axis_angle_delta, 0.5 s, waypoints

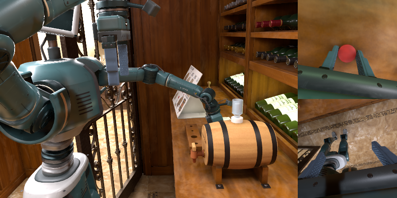R 286 -238 420, 0 0 -100, 0 -100 0, 110. L 637 327 16, 34 0 -94, 1 -100 1, 42. Base. Camera 398 -764 502, -9 96 -26, 100 8 -6

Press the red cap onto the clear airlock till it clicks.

left position: 0.0 -0.1 1.4; rotation: -0.93 0.16 0.33 0.4; gripper: 3.0
base: 0.0 0.0 0.0
